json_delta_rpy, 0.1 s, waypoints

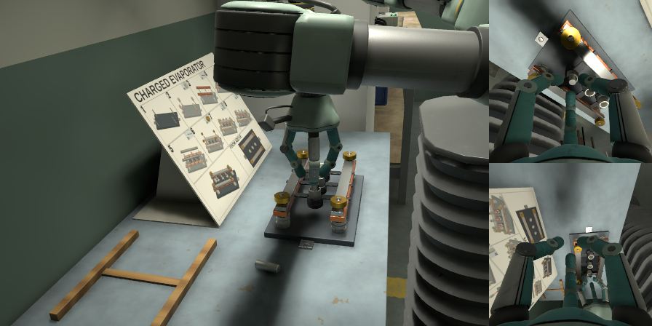R 460 -243 1053, 0 0 -100, -82 57 0, 25, tips 0 -21 147, 18 10 147, -18 10 147. L 394 21 951, 0 0 -100, 96 -29 0, 27, tips 0 22 146, 18 -11 146, -19 -11 146. Base. Camera 272 738 1289, 31 -87 -39, -95 -30 -8

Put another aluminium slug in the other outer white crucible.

{"right": {"position": {"x": 7.7, "y": -47.4, "z": 5.1}, "rotation": {"roll": -0.1, "pitch": 0.1, "yaw": -7.4}, "thumb": {"thumb_x": 0.0, "thumb_y": -0.2, "thumb_z": 0.1}, "index": {"index_x": 0.3, "index_y": 0.2, "index_z": 0.1}, "middle": {"middle_x": -0.2, "middle_y": 0.2, "middle_z": 0.1}}, "left": {"position": {"x": 11.7, "y": 21.7, "z": 13.1}, "rotation": {"roll": -0.2, "pitch": 0.3, "yaw": 0.0}, "grip": 0.23, "thumb": {"thumb_x": 0.0, "thumb_y": 1.1, "thumb_z": 0.1}, "index": {"index_x": 1.6, "index_y": -1.1, "index_z": 0.2}, "middle": {"middle_x": -1.4, "middle_y": -1.0, "middle_z": 0.1}}, "base": {"forward": 0.1, "left": 0.0, "turn_left": 0.0}}
